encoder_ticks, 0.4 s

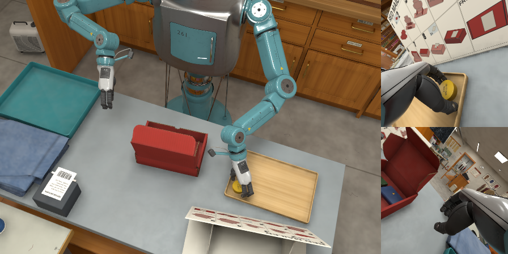R joints 84 58 -75 124 46 -66 56, 533 -196 201, 20 5 -98, 95 24 21, 30, tips 15 24 125, 21 70 125, 4 70 126. L joints 60 36 -57 75 22 -82 80, 621 345 20, 0 0 -100, -68 -73 -1, 61, tips 15 -8 125, 21 -85 126, 4 -83 125. Torso joints 282. Base. Camera 1305 332 1337, -55 -15 -82, -31 95 3
3005,2710,1192,3453,2567,1301,2691,30,15,24,125,21,70,125,4,70,126,2731,2453,1403,2897,2298,1117,2958,61,15,-8,125,21,-85,126,4,-83,125,282,0,0,2048

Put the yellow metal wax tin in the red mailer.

3005,2710,1191,3453,2567,1301,2691,31,15,24,125,21,70,125,4,70,126,2731,2452,1402,2895,2297,1118,2958,49,15,-13,125,21,-78,126,4,-75,125,282,0,0,2048
